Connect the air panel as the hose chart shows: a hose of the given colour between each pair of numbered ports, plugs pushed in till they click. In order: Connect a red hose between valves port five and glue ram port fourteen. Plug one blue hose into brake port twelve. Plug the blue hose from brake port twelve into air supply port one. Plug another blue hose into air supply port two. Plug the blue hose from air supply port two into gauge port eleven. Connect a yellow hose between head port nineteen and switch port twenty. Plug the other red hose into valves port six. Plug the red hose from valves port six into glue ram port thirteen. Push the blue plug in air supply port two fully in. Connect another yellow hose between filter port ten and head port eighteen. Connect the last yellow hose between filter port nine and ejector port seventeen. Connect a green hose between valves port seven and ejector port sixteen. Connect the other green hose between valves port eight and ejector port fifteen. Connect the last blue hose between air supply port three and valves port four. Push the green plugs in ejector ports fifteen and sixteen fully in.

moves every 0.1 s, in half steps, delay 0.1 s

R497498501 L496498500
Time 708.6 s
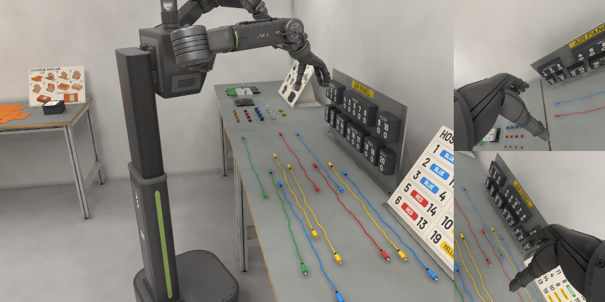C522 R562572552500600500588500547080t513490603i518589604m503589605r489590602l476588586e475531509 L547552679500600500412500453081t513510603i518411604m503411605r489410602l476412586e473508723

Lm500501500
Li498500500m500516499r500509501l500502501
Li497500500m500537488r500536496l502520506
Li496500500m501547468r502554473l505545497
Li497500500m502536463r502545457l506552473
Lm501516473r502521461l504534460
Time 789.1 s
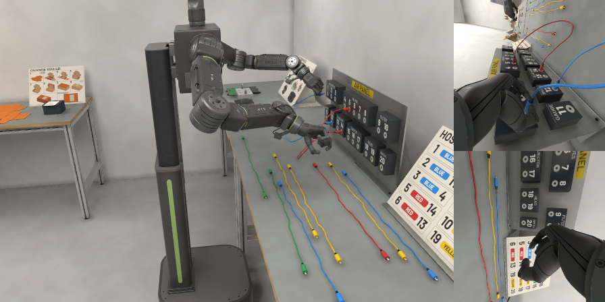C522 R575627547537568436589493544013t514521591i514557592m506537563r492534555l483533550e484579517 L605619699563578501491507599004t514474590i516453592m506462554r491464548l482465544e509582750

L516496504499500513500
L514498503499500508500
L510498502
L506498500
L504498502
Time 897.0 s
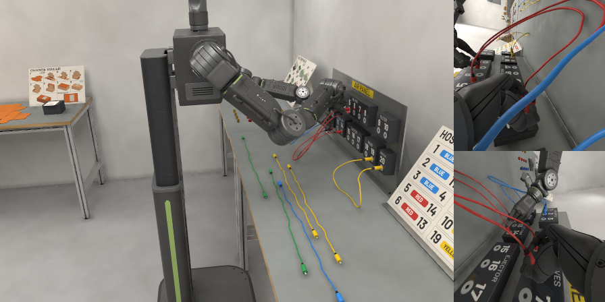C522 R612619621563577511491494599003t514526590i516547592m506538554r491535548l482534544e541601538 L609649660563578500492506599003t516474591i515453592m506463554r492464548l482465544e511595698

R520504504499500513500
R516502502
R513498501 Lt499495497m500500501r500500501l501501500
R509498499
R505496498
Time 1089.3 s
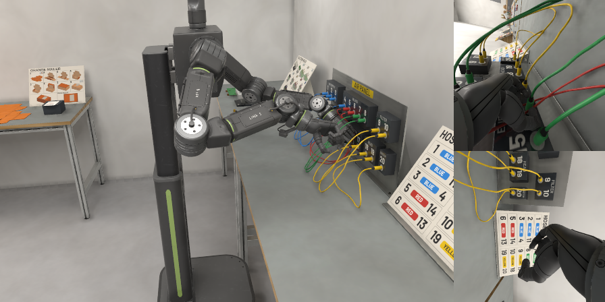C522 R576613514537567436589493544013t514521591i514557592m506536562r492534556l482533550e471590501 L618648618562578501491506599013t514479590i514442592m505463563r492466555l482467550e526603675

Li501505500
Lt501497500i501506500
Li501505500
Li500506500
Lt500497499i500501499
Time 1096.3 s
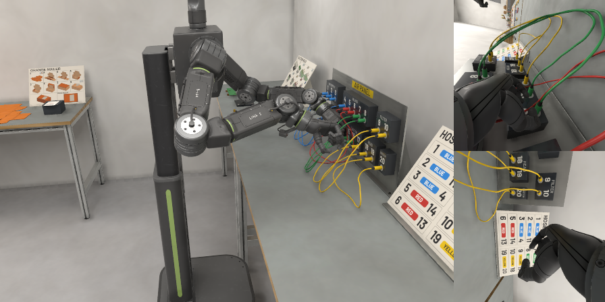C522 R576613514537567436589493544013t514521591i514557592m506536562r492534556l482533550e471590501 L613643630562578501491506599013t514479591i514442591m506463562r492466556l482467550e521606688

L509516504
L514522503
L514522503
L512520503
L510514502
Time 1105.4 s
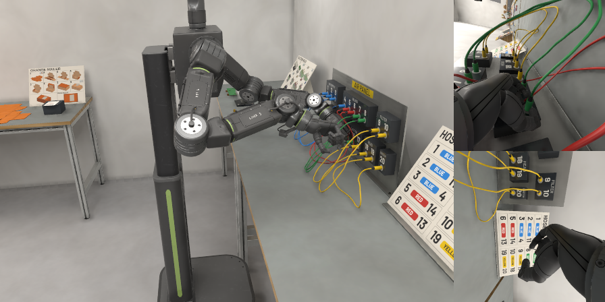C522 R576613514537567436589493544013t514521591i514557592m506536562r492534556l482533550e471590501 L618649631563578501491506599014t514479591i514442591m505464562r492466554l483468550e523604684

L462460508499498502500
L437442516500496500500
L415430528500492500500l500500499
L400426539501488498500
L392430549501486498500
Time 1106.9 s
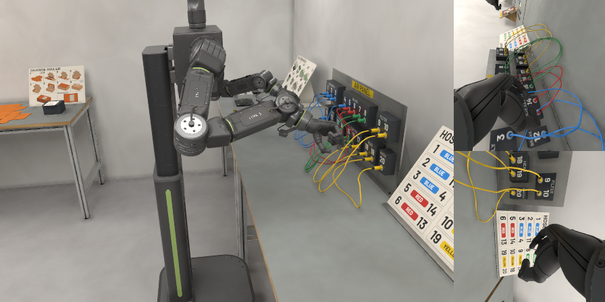C522 R576613514537567436589493544013t514521591i514557592m506536562r492534556l482533550e471590501 L569626664561576524458505591013t514479590i514442591m505464562r492466555l482467550e477609718

L482484635506456496500e433472527
L489482638506454496500e440476519
L490480641506452496500
L486476641506450496500
L484474640507450494500
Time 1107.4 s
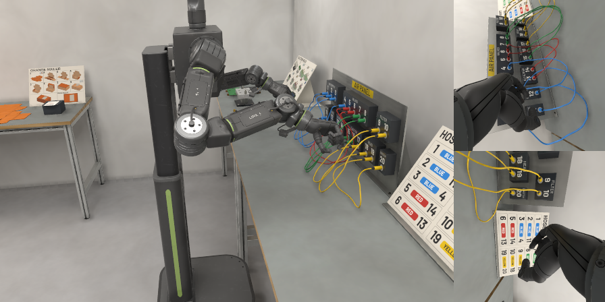C522 R576613514537567436589493544013t514521591i514557592m506536562r492534556l482533550e471590501 L565622690553574542434504575013t514479590i514442591m505464562r492466555l482467550e463602724

L480472639507450494500
L476472637507450494500
L473472634506452496500
L469474628506454496500
L463476621505456498500
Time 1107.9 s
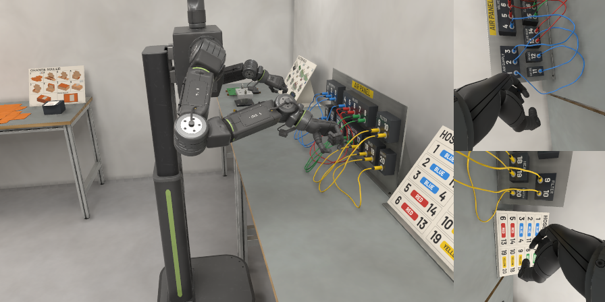C522 R576613514537567436589493544013t514521591i514557592m506536562r492534556l482533550e471590501 L561617717538571559414505550013t514479590i514442591m505464562r492466555l482467550e455599725

L462480603505462498500
L467486580505470498500
L475490555505480498500
L485494533503488499500
L491496518
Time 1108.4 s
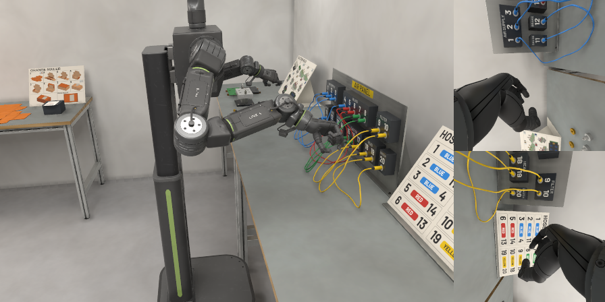C522 R576613515537567436589493544013t514521591i514557592m506536562r492534556l482533550e471590501 L554613736525568569404506529013t514479590i514442591m505464562r492466555l482467550e450599724

L496498509500496500500
hold
hold
L497500501
hold
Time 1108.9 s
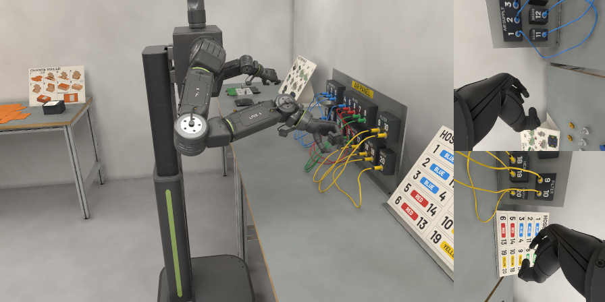C522 R576613515537567436589493544013t514521591i514557592m506536562r492534556l482533550e471590501 L553613739523568569404506526013t514479590i514442591m505464562r492466555l482467550e449599724

hold
hold
hold
hold
hold
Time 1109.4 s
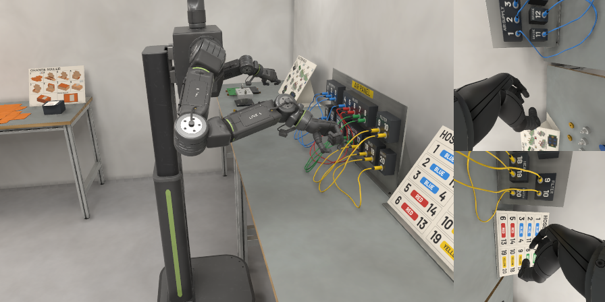C522 R576613514537567436589493544013t514521591i514557592m506536562r492534556l482533550e471590501 L553613739523568570404506526013t514479590i514442591m505464562r492466555l482467550e449599724

hold
hold
hold
hold
hold
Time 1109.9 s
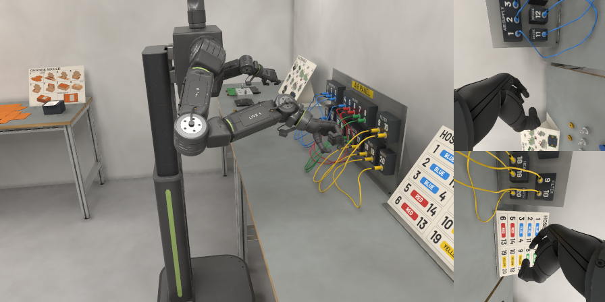C522 R576613514537567436589493544013t514521591i514557592m506536562r492534556l482533550e471590501 L553613739523568570404506526013t514479590i514442591m505464562r492466555l482467550e449599724

done
